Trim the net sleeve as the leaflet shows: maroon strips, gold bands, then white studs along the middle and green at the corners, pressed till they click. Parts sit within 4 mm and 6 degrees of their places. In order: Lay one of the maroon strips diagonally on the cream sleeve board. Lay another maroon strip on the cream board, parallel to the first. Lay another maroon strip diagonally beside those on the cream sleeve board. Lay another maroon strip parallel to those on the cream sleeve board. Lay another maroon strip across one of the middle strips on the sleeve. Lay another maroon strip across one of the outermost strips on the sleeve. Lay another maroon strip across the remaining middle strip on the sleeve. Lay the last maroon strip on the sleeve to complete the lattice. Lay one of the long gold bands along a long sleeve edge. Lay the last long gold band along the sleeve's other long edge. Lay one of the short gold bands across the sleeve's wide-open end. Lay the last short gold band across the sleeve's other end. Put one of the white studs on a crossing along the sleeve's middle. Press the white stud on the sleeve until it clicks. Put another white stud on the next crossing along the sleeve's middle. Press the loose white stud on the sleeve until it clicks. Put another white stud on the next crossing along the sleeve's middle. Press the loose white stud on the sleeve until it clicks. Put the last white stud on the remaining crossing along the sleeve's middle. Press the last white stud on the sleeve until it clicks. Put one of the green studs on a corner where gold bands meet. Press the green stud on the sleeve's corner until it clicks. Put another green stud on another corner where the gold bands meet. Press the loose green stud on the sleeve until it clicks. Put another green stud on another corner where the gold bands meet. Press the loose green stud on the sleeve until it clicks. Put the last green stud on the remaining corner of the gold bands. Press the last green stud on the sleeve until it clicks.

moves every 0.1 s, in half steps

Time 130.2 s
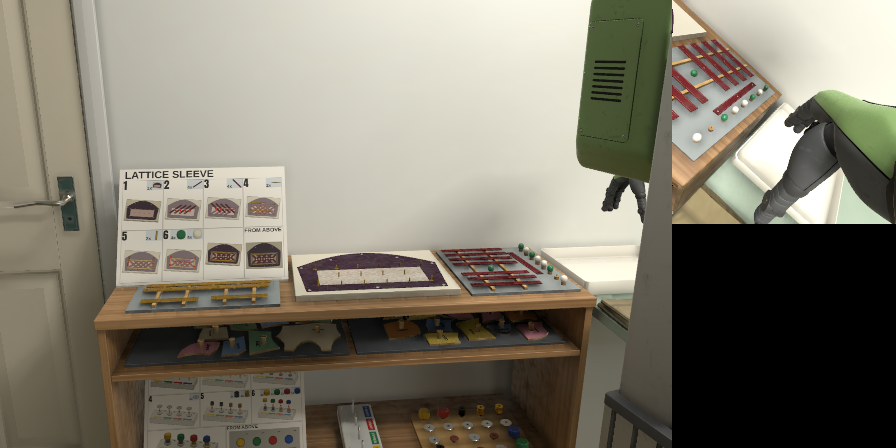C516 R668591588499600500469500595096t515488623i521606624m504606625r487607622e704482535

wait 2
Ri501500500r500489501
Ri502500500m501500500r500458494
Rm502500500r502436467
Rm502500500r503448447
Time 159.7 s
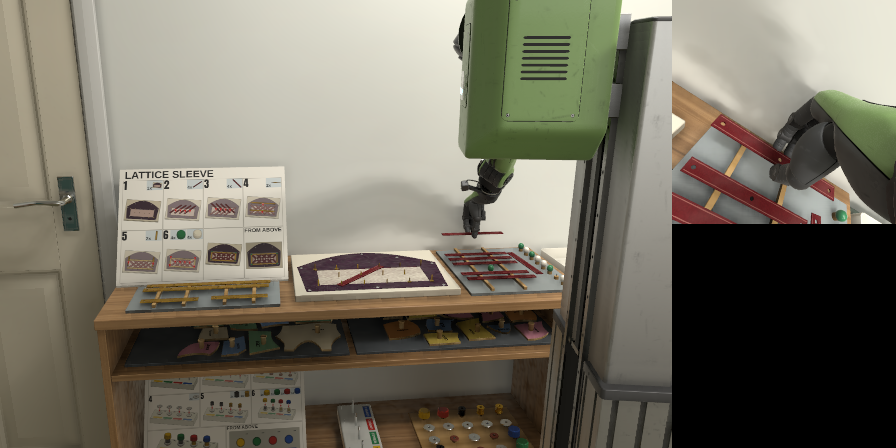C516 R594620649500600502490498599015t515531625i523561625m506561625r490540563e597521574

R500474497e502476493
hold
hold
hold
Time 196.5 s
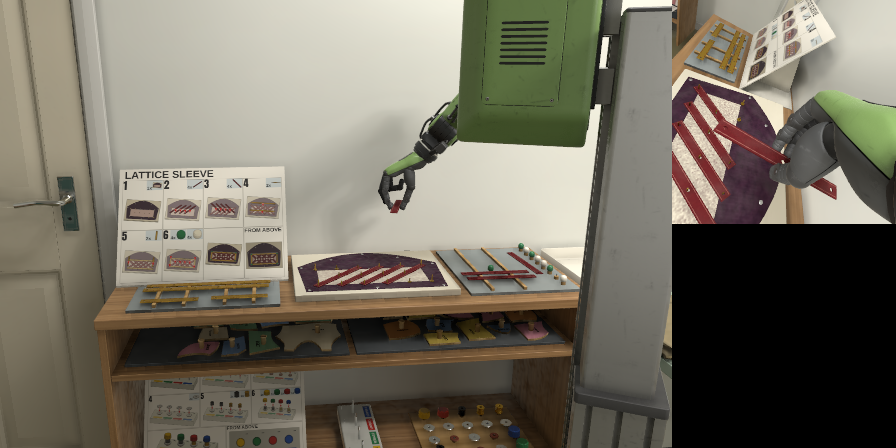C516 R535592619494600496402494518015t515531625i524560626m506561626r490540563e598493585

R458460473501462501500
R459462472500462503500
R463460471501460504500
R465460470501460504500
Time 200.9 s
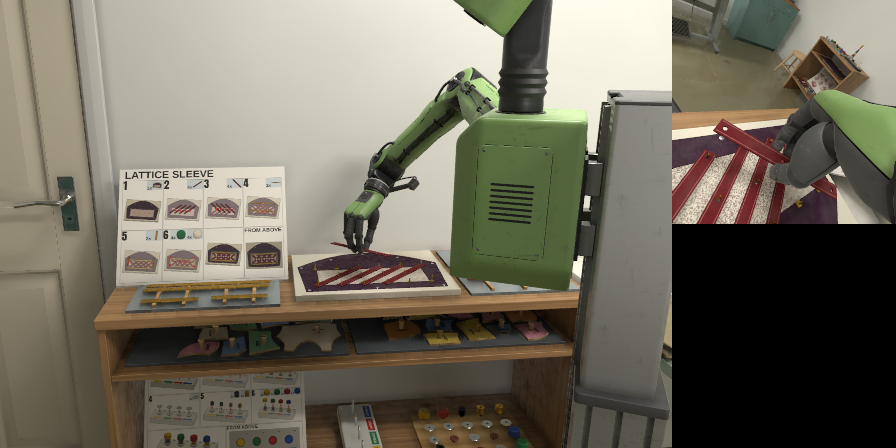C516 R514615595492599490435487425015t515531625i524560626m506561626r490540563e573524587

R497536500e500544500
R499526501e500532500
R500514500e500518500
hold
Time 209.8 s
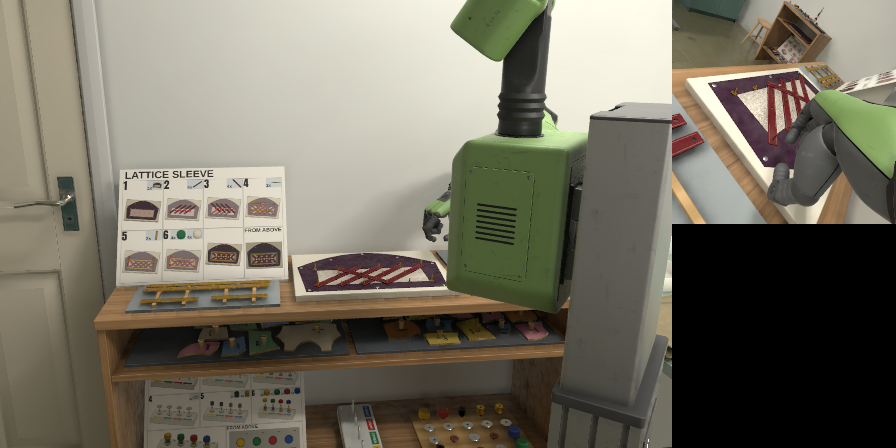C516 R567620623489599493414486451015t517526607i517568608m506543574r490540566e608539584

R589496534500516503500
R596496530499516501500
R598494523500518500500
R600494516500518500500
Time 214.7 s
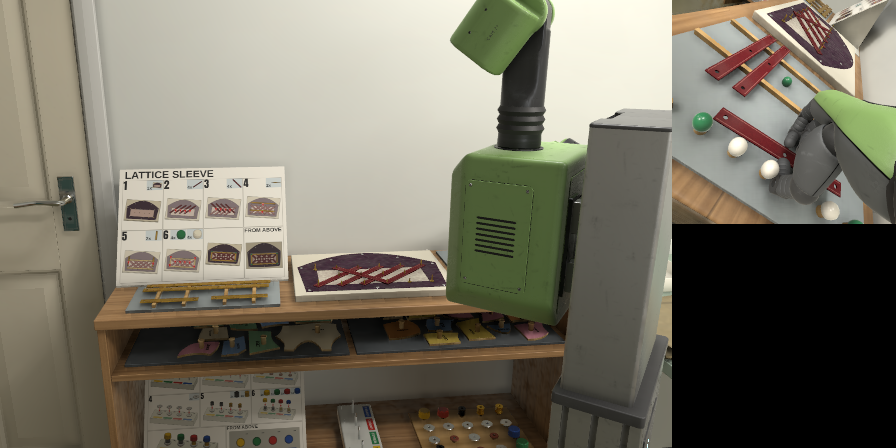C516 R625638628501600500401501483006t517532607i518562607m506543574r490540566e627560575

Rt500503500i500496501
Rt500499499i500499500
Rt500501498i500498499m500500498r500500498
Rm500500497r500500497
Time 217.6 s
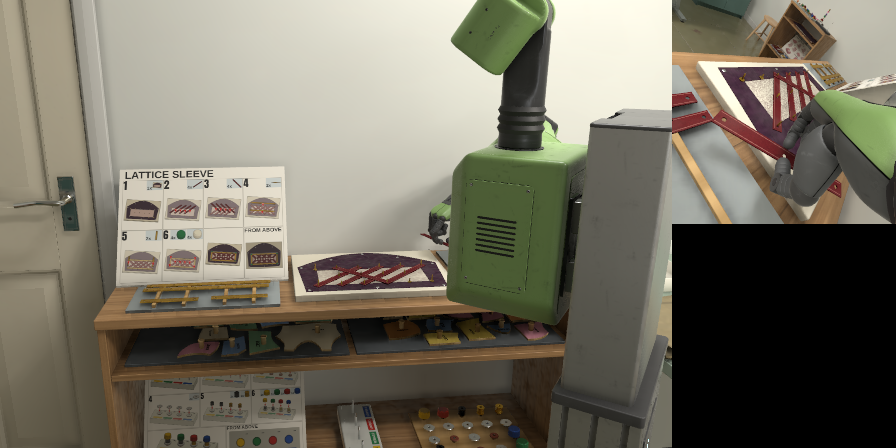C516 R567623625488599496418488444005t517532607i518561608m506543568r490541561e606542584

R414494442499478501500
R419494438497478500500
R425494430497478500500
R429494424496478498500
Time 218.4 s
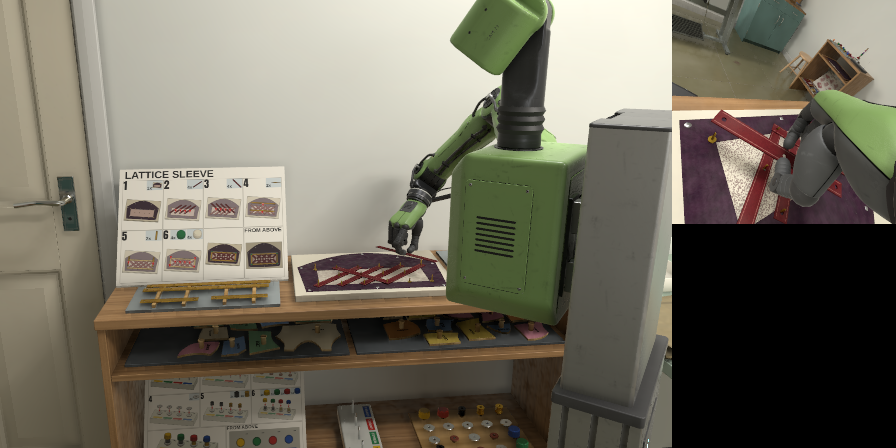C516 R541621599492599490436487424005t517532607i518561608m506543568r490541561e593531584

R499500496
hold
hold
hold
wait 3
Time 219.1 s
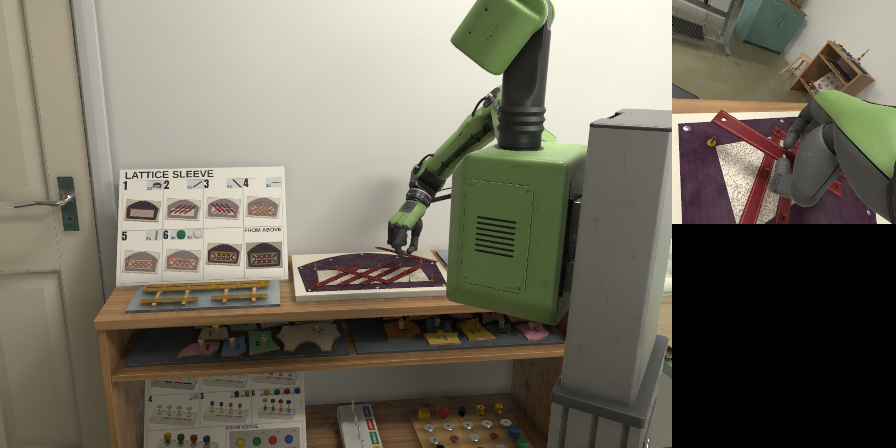C516 R541621599492599489436486424005t517532607i518561608m506543568r490541561e593531584

R500516500503500497500
R499530499507500493500
R499538499510498491500
R497536500509498492500
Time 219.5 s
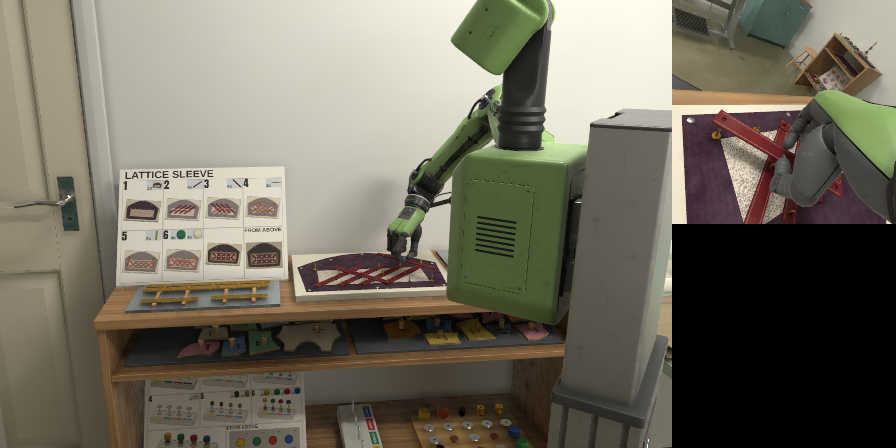C516 R541626599495600493436492423005t517532607i518561608m506543568r490541561e590531585

R499526499507500493500
R499516499504500496500
R500510500503500497500
R500508500
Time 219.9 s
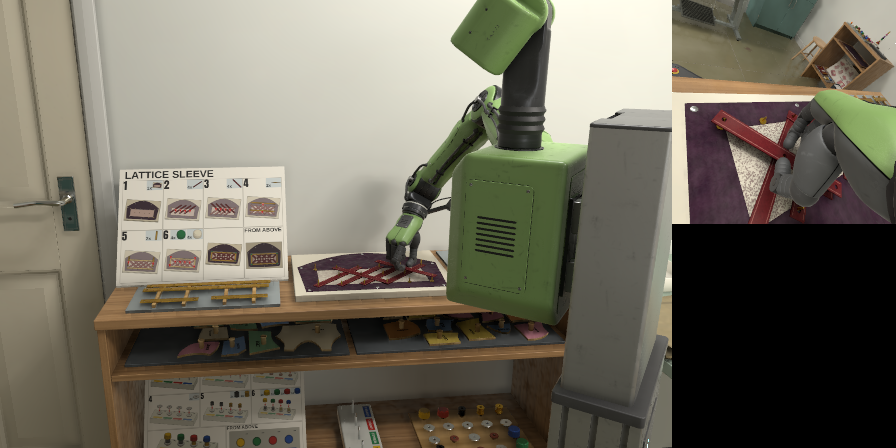C516 R541631599499600497436497423005t517532607i518561608m506543568r490541561e587532585

R500508500503500497500
R499510499
hold
hold
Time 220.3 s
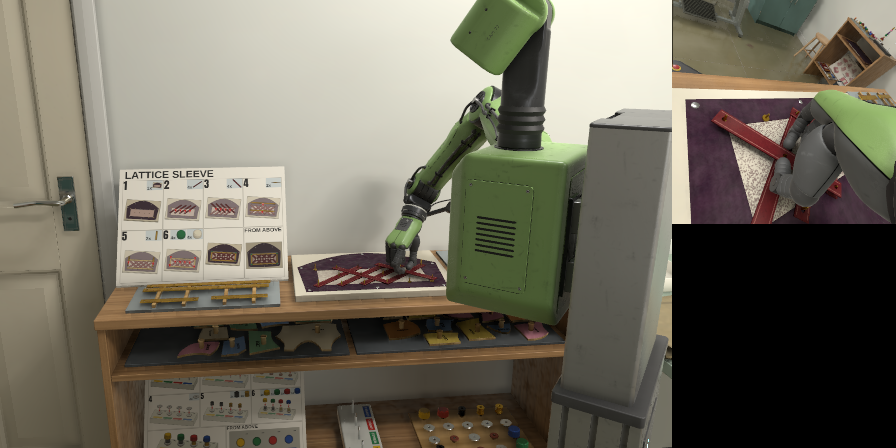C516 R541632599500600499436499423005t517532607i518561608m506543568r490541561e586532585

hold
R500500500
hold
Rt500501500i500499500
Rt500499500i500501500
Rt500497500i500502500
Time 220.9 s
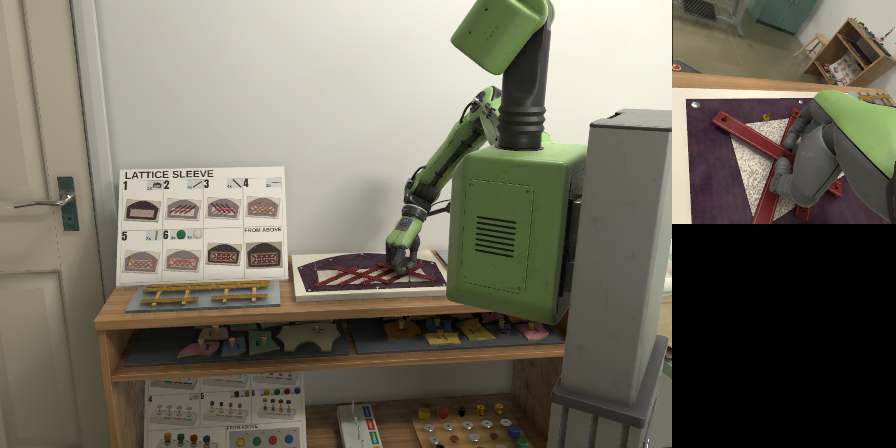C516 R541632599500600499436499423005t517532607i518561608m506543568r490541561e586532585

Rt500496500i500504500
Rt500492501i499509500m500500502r500499502
Rm500500504r500499503
Rt499496500i499505500m500500505r500499504
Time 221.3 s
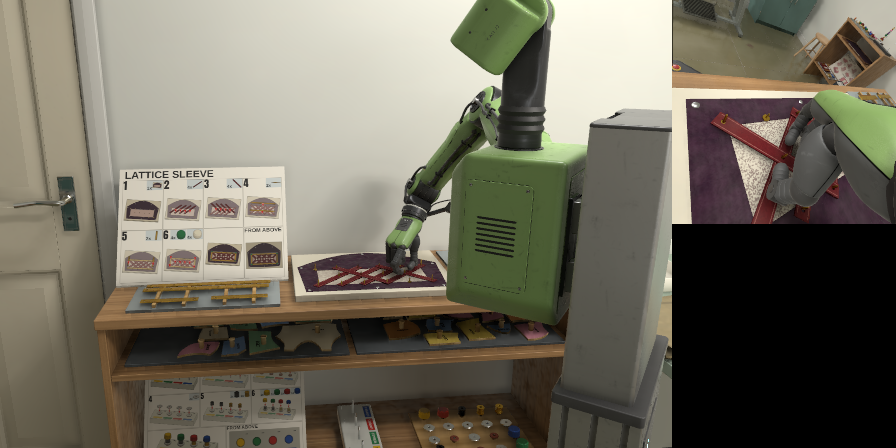C516 R541632599500600499436499423017t517524607i517569608m506543570r490540563e586532585

Rr500500503
Rt500500499
Rt501504499i501496500m500500501r500500501
R500496500t500503499i500497499m500500499r500500499
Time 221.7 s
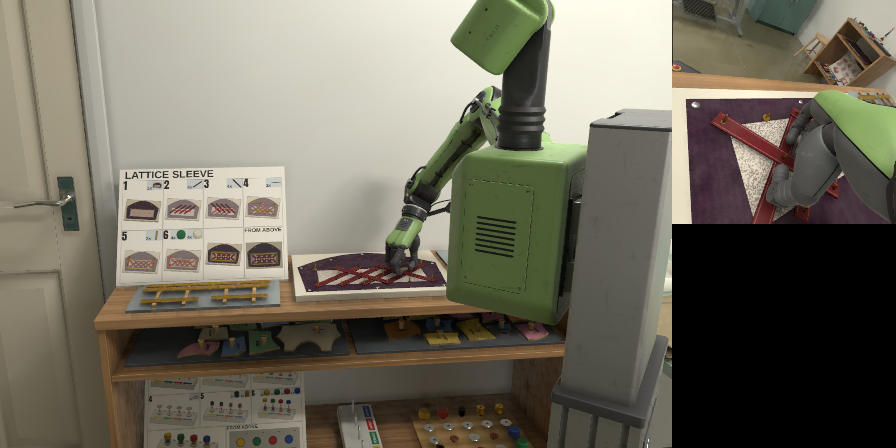C516 R541632599500600499436499423016t517525606i517568608m506543574r490540566e586532585

R500492500497498500500t500503500i500497500m500500501r500500501
R500486500496498501500t500501500i500499500m500501500r500501500
R499480501496496501500i500498500m500500498r500500498
R499470501493496501500t500499500i500499500m500500501r500499500
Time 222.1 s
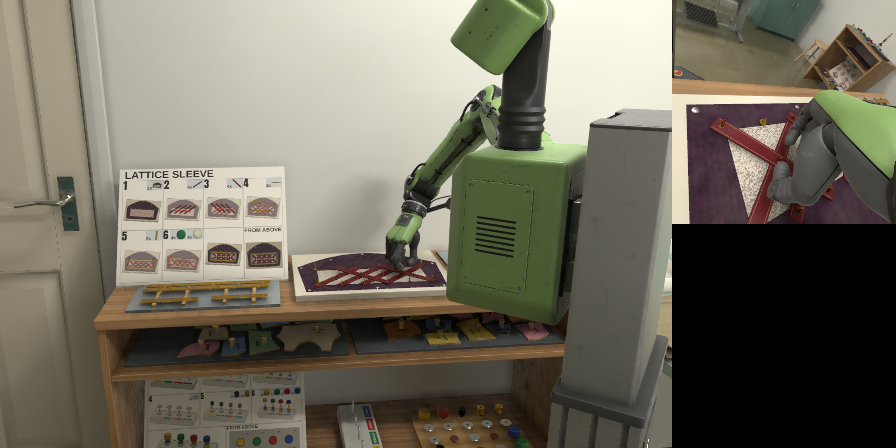C516 R541629599500600496438496422013t517527606i517566608m506544573r490541565e586531585

R499466501491494502500t500501500m500500501r500499501
R500476500493496501500i500501500
Rt500501500
hold
R500500500
hold
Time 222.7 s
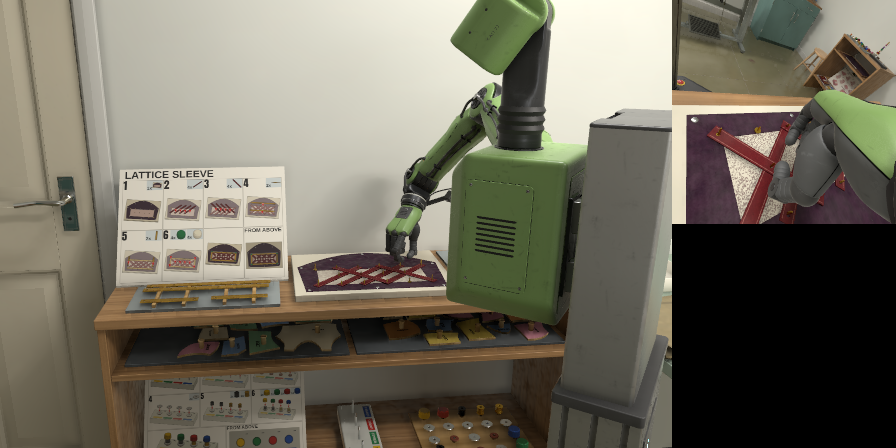C516 R541625599499600492439493421013t517528606i517567608m506544574r490540566e586530585

Rt501497504i499504506m500500504
Rt501488513i500516515m499503520
Rt500474518i503530517m498525543
Rt499467512i506532509m500548544
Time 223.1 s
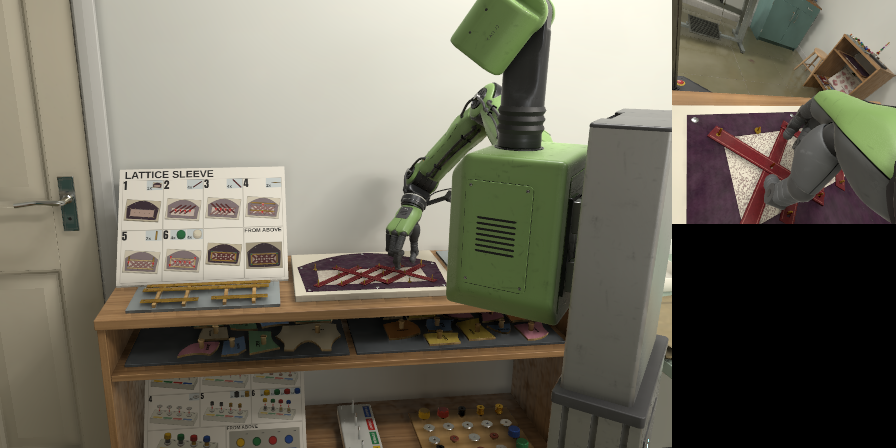C516 R541625599499600492439493421048t518510623i518591625m505554608r490540566e586530585

Rt500473504m501557529
Rt499485499i504508499m502540509
Rt498494499m501518501
Ri501501500m500507500
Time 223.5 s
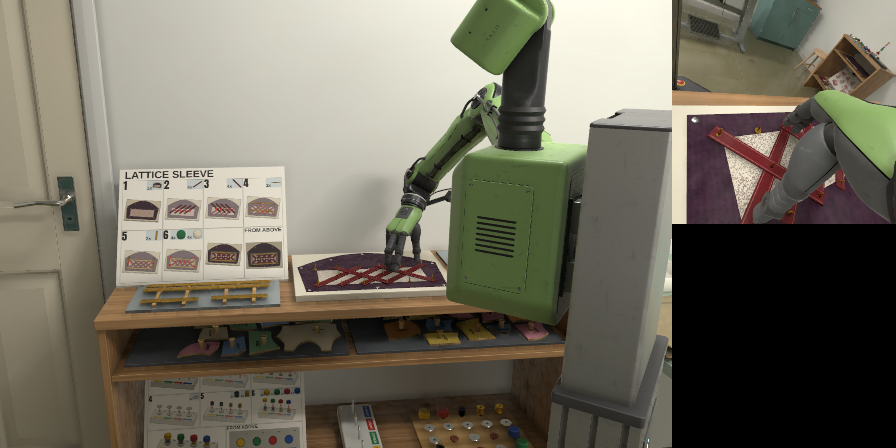C516 R541625599499600492439493421096t516489623i523605624m506605626r490540566e586530585

Rm500503500
R500498500t499499500
R500492500e500492500
R500482500e500482500
R499472499e500472500
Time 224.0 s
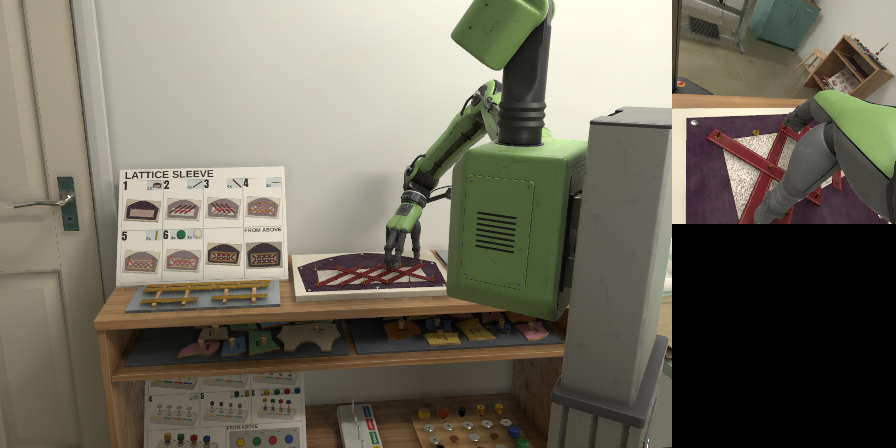C516 R541622599499600492439493421096t515488623i523606624m506606626r490540566e586529585

R499464499e500464500
R500454500e500458500
R500446500e501452499
R501446499e501452499
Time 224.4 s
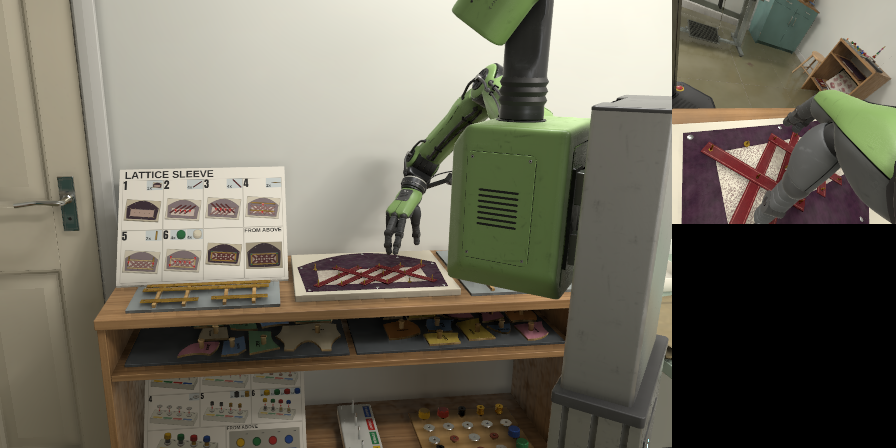C516 R540612599499600491439492421096t515488623i523606624m506606626r490540566e586520585

R501448499e500454500
R501450499e500454500
R501452499e500454500
R500454497e500454500
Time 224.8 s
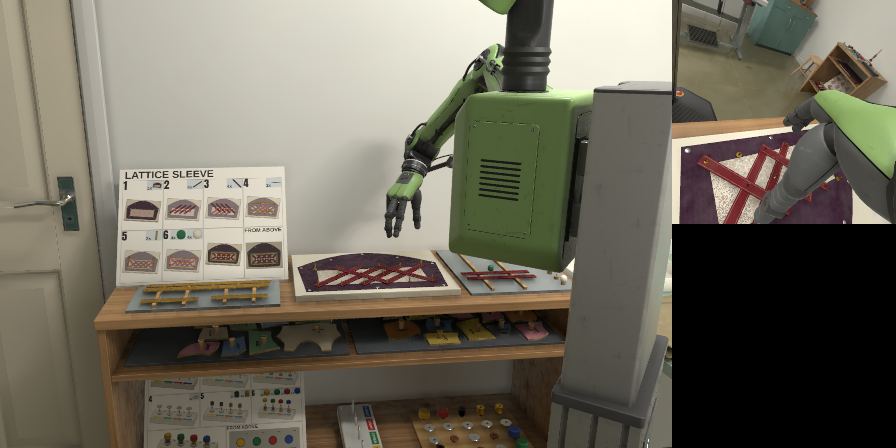C516 R541602599499600491440492421096t515488623i523606624m506606626r490540566e586510584

R500454497e500454500
R501450499e500454500
R501450499e500454500
R501452499e500454500
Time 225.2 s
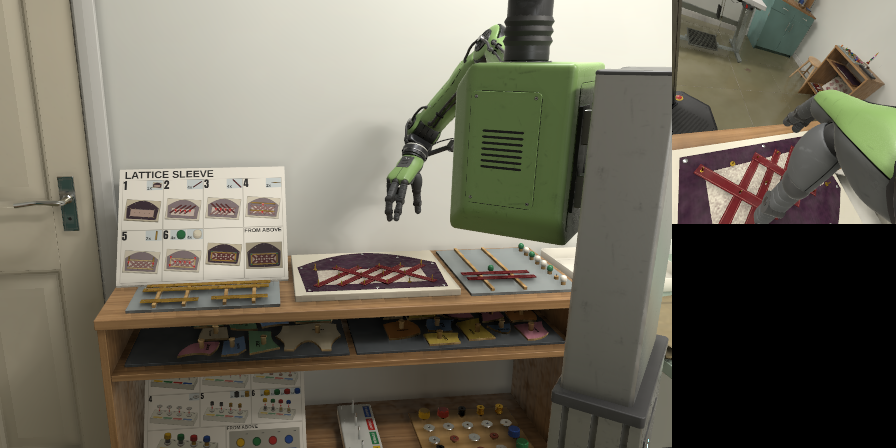C516 R541592599499600491440492421096t515488623i523606624m506606626r490540566e586500584

R501454499e500454500
R501454499e500454500
R501452499e500454500
R501452499e500454500
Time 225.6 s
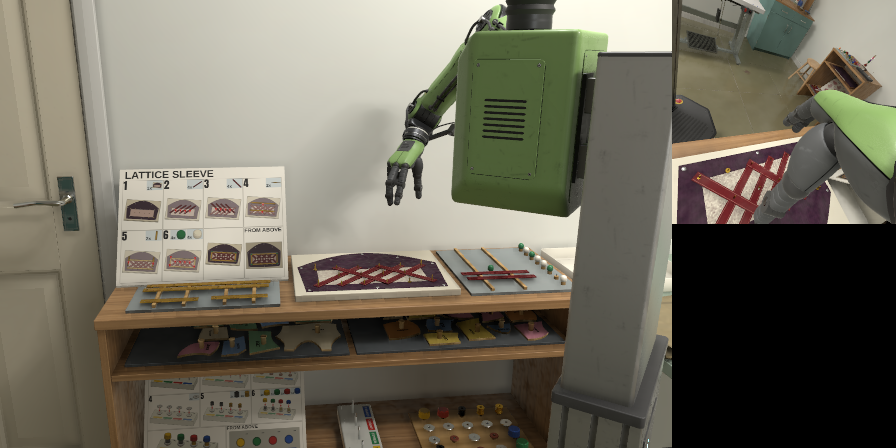C516 R541582599499600491440492421096t515488623i523606624m506606626r490540566e586490584

R501452499e500454500
R500452497e500454500
R500452497e500454500
R500452500e500454500
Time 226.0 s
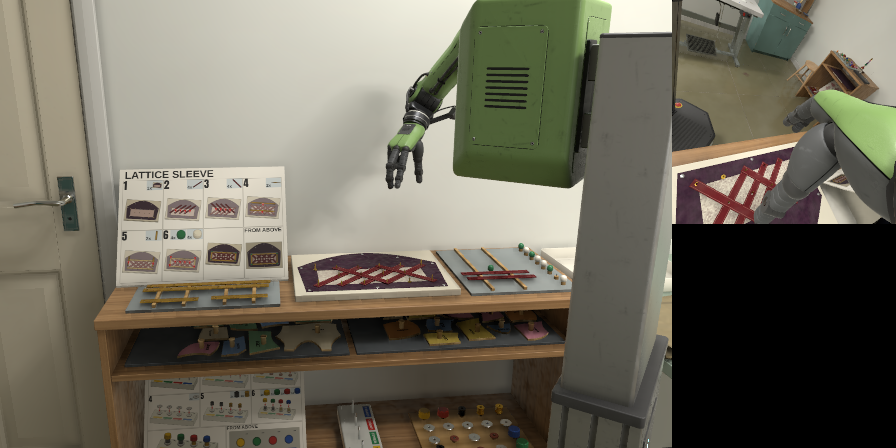C516 R541572599499600491439492421096t515488623i523606624m506606626r490540566e586480584

R500456500e500456500
R501464499e499458501
R500476497e499470501
R500486500e500484500
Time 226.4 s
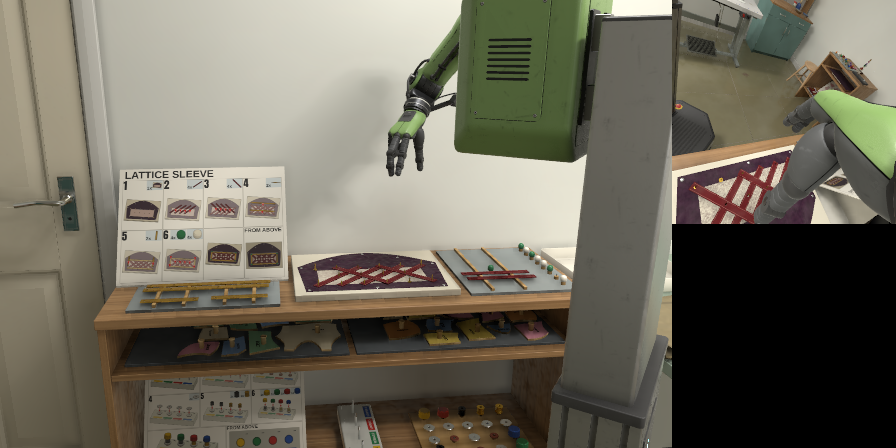C516 R541566599499600492439493421096t515488623i523606624m506606626r490540566e586472585

hold
R499498501
hold
hold
R502508506503510503500t500503501i500497501m500497500
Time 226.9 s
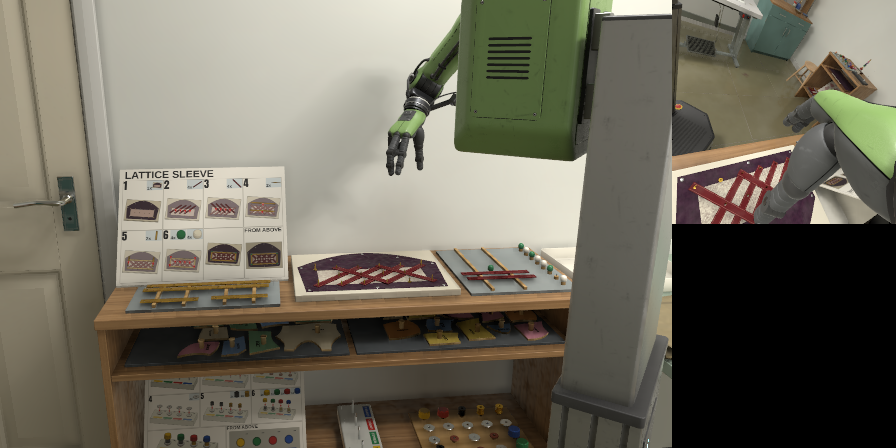C516 R541566599499600492439493421096t515488623i523606624m506606626r490540566e586471585

R508520512505518503500t500511501i500488501m500488499
R512530516507528505500t500511501m500489500
R513536521508534506500t500513501i500489500m500488500
R514538522508538506500t500511500i500490500m500488500
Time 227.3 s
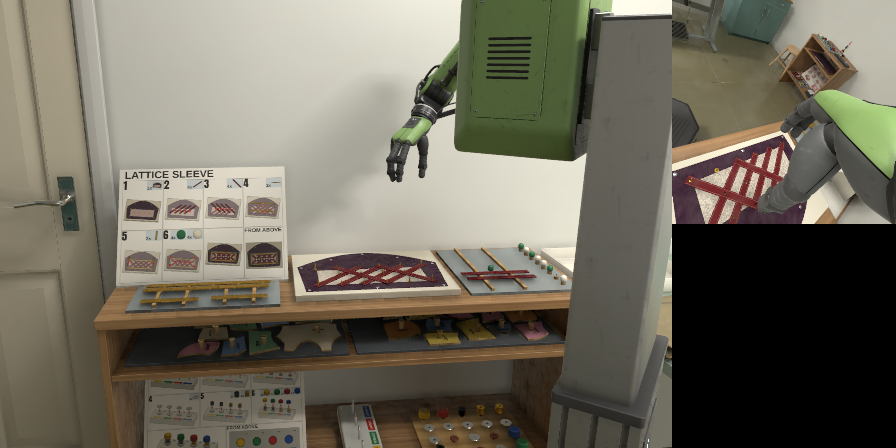C516 R542571602495600496426494433079t515500624i523593626m506594625r490540566e594475585

R516538521507538505500t500512500i500489500m500488500
R514536519507538505500t500511500i500489500m500488500
R514536519507536505500t500511500i500489500m500488500
R517536517505536506500t500510500i500489500m500488500
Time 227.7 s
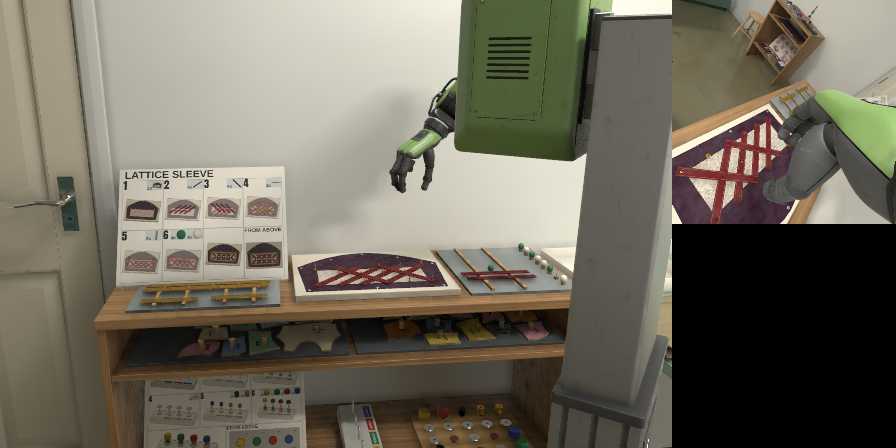C516 R545579607491600503411493455051t515513625i523579626m506579625r490540566e604481584

R517534517505538506500t500509500i500488500m500488500
R519534515504538504500t500510500i500494500m500495500
R519534512504538504500t500503500i500494500m500495500
R521534511503538503500t500504500
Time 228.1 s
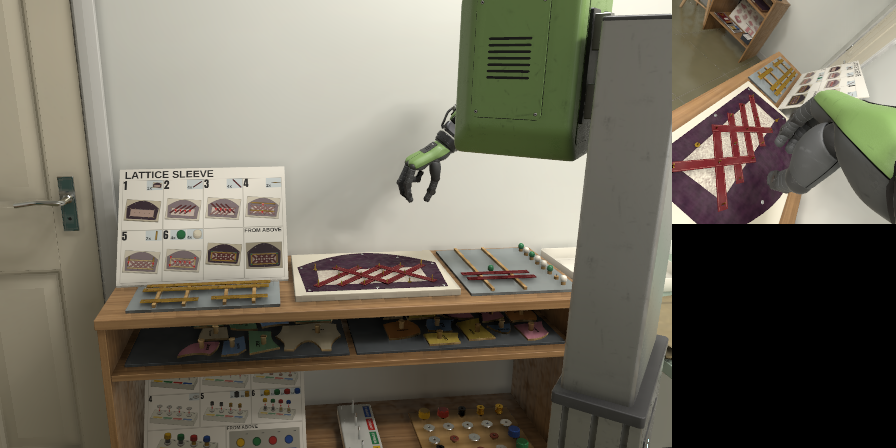C516 R549587610489599508402491481030t515524625i523569626m506569625r490540566e614488582

R521532511503538503500t500502499i500497499
R521532508501538504500t500505499i500497499m500497499r500501498
R522532504501538504500t500502500i501500500m500499500r500501500
R524532503500538503500
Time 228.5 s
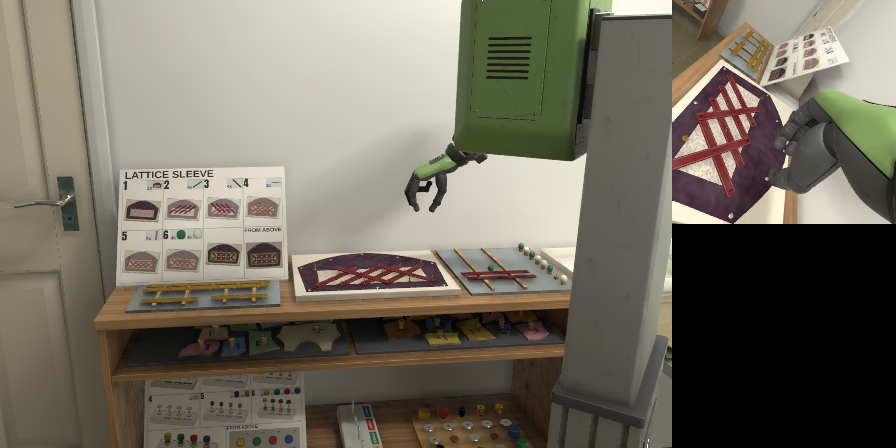C516 R554594612489599512401488508023t515527624i523565625m506565625r490540565e623496578

R524530503500538503500i500501500m500501500r500500501
R523532501500538503500
R524532497499538501500
R526532496497538503500
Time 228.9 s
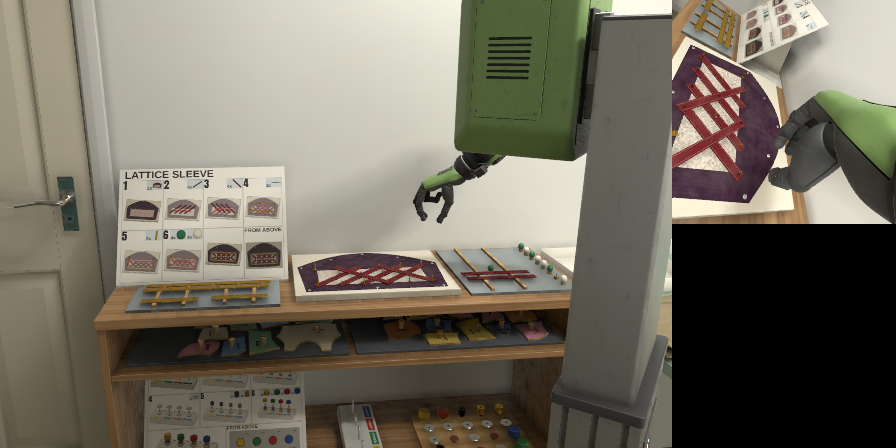C516 R559601613491599513407487535024t515527625i523566625m506566625r490541566e630504573

R526530493497538503500
R526530490497538503500
R525530486499538501500
R526530485496538501500
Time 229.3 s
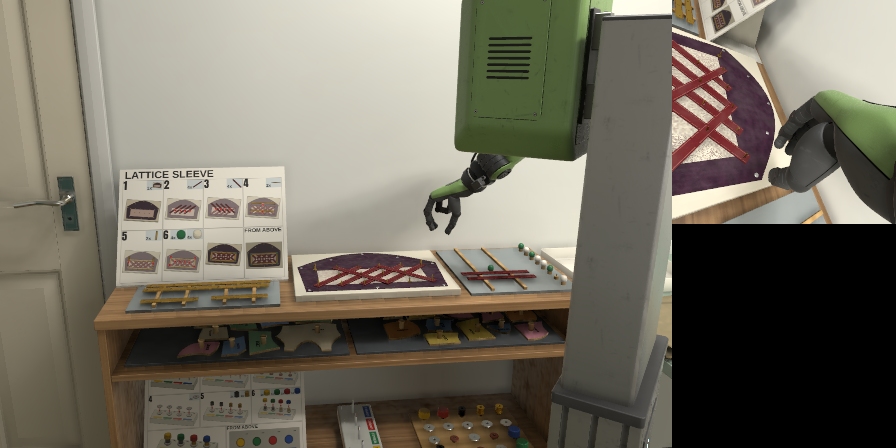C516 R565607611493599513421487560024t515527625i523566625m506566625r490541566e636513567

R527528482496538501500
R527528479496536501500
R526528475496536501500
R526528472493538501500
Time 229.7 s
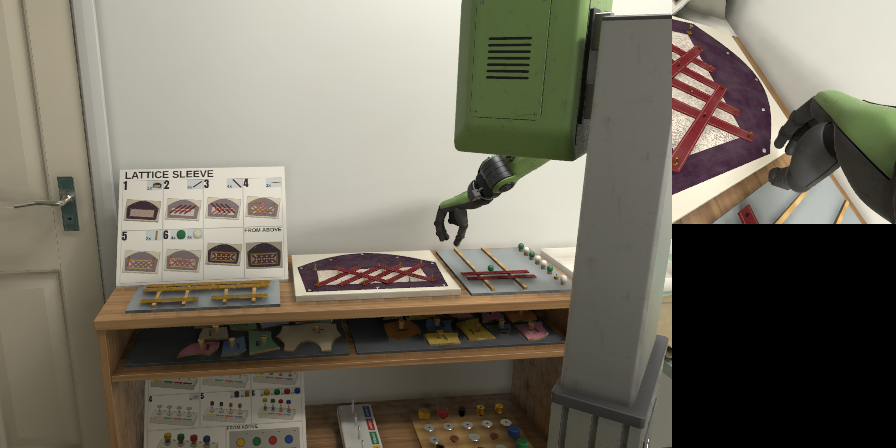C516 R570613607496599511440489579024t515527625i523566625m506566625r490541566e640522560

R525528467493538501500
R523528466494538500500
R522526464493536498500
R517520468494530500500
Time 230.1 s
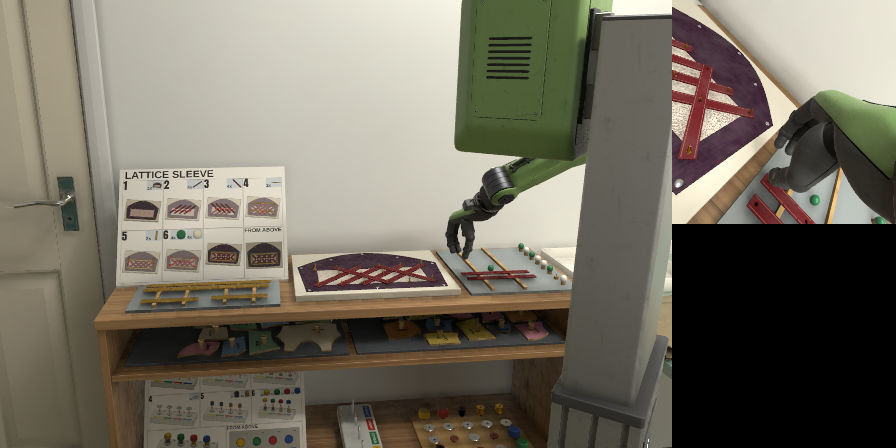C516 R575619600498600507464493593024t515527625i523566625m506566625r490541566e643531551

R513514475494520500500
R506508486497510500500
hold
hold
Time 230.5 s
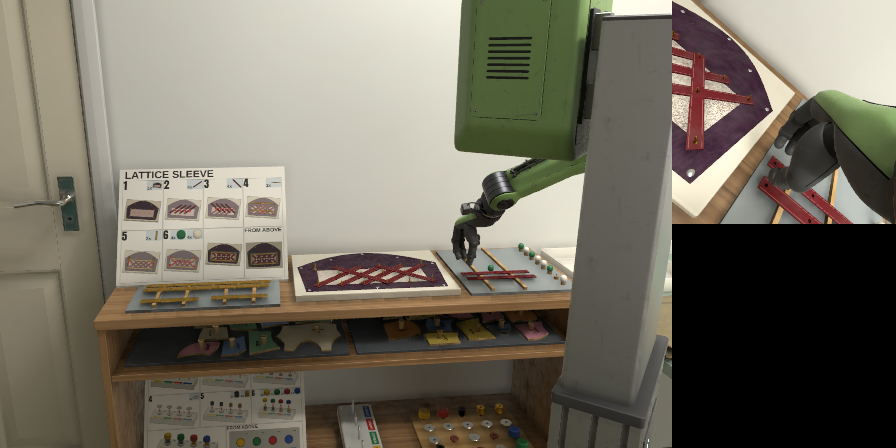C516 R577621596499600504473496596024t515527625i523566625m506566625r490541566e643534548

hold
B500500495
B500500480
R501500499 B500500461
R504500499 B500500448
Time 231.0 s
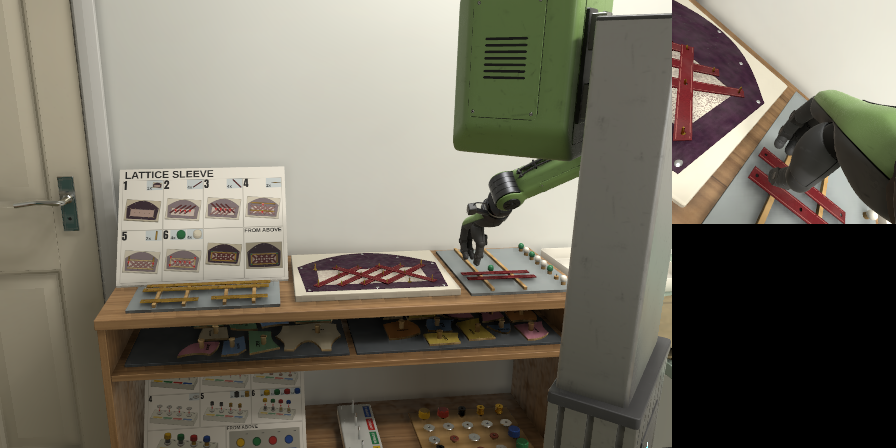C516 R584621596499600504478496597024t515527625i523566625m506566625r490541566e648534544

R504500499500502500500 B500500447
B500500457
R497498500500500500500 B500500475
R496498501
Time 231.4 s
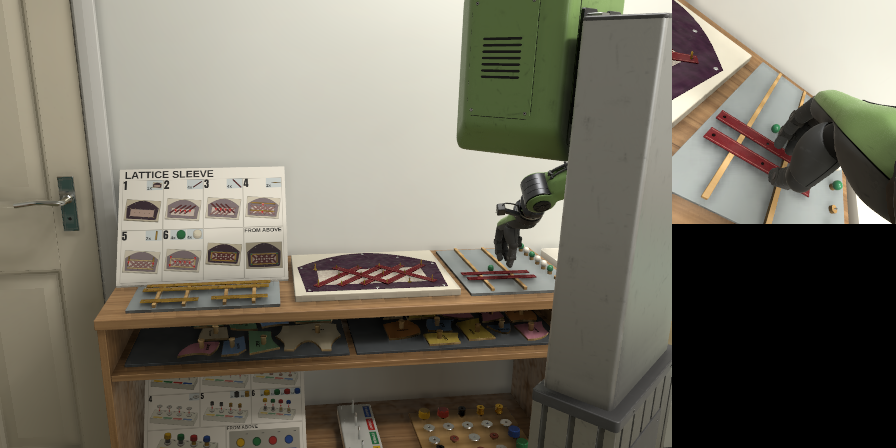C516 R602621593499600504491496600024t515527625i523566625m506566625r490541566e658534534

R496500501
hold
hold
hold
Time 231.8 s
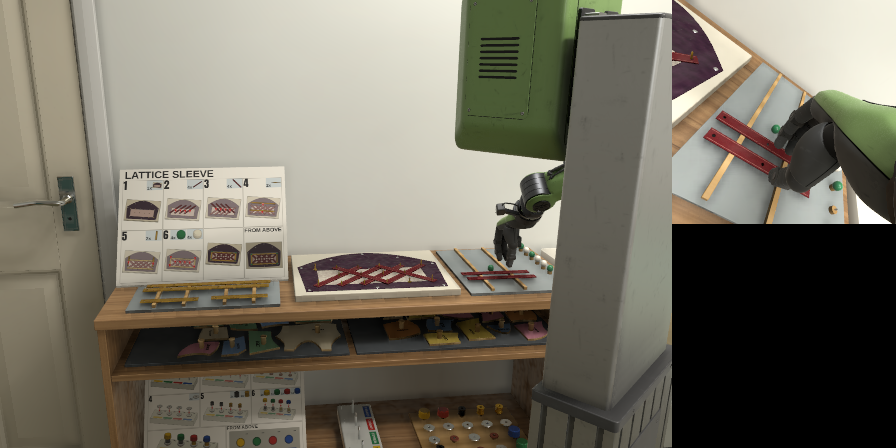C516 R601621594500600504491496599024t515527625i523566625m506566625r490541566e658534534

R500502500
R494516502
R491530505500498500500
R493538504
